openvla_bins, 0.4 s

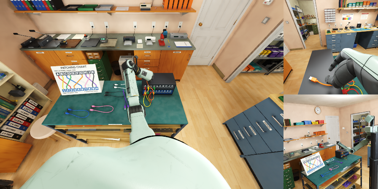R 69 -165 870, 22 6 97, 91 35 -22, 8, tips 20 37 148, 21 76 150, 8 53 89, -13 48 79. Base. Head 30 52. Camera 1676, 0 -62 -79

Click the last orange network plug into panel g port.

117 114 135 129 141 129 18 128 128 128 128 128 128 128 128 128 128 128 128 128 128 128 128 128
